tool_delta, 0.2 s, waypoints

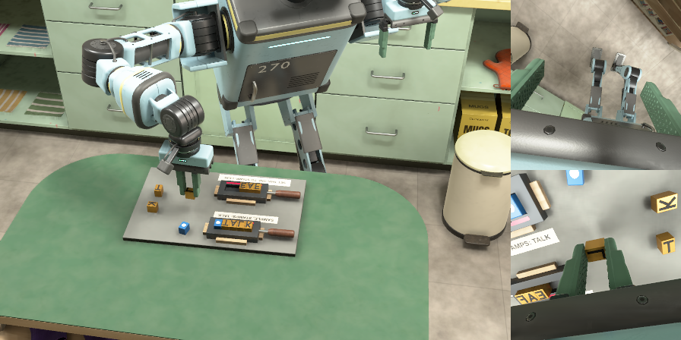R -169 1109 1264, 0 100 1, -97 0 22, 21. L 351 935 1583, 0 100 0, -96 0 -30, 110. Camera 1181, -1 64 77, 100 2 0

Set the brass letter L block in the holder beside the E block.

R448439500501499537479 L500501500500500499500
